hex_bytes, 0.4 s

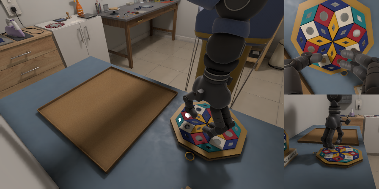R 177 410 331, -1 100 -1, 49 0 -87, 43, tips 0 -34 159, 15 32 160, -15 32 160. Camera 461, -3 64 77, 100 5 0

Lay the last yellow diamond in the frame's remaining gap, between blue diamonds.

8B9782478815805802B80800800800800800800800800800
